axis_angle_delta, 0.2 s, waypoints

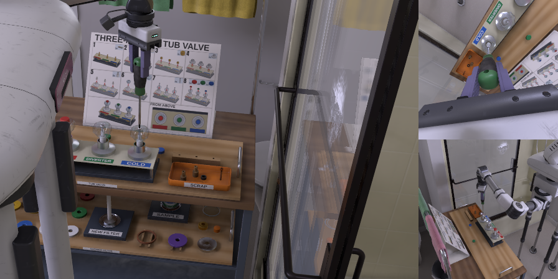R 567 -296 1163, 0 1 -100, 76 65 0, 31. Base. Camera -644 -339 1700, 85 -10 -52, -8 -99 7

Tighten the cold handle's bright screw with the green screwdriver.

position: 0.2 0.0 0.4; rotation: 0.00 0.01 1.00 2.3; gripper: 2.1
base: 0.0 0.0 0.0
